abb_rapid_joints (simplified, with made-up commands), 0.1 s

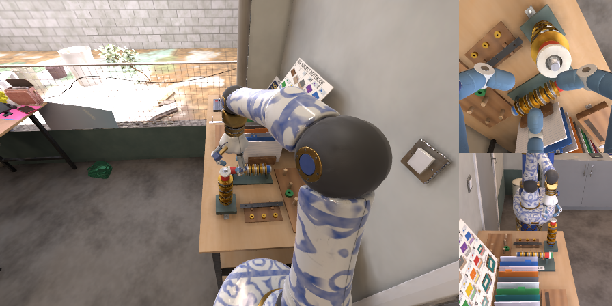R joints 1 14 18 97 -4 70 -5, 475 110 257, 0 1 -100, 92 40 1, 47, tips 0 -32 132, 28 16 132, -27 16 132. Torso joints 505. Base. Camera 23 147 735, 73 -4 -68, -5 -100 0
MoveAbsJ [0.9,13.7,18.3,96.8,-3.9,70.0,-5.3], v10, fine, tool0;
g_MoveTo 47.1;
Set_thumb [0.0,-31.6,132.3];
Set_index [27.5,16.0,132.4];
Set_middle [-27.2,15.5,132.4];
Set_torso [504.6];
Set_base [0.0,0.0,0.0];

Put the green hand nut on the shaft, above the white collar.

MoveAbsJ [5.0,13.4,14.7,99.0,-3.0,67.9,-4.0], v300, fine, tool0;
g_MoveTo 47.3;
Set_thumb [0.0,-31.0,132.3];
Set_index [27.6,15.9,131.7];
Set_middle [-27.3,15.4,132.6];
